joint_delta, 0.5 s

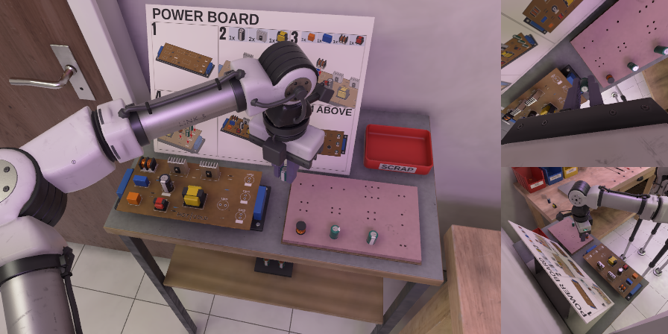R joints -60 104 86 98 -105 -92 -35, 745 82 101, 0 0 -100, -8 -100 0, 15. Torso joints 611. Camera 376 -95 675, 49 33 -80, 49 -87 -6

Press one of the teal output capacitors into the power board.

R439492522475511516393492
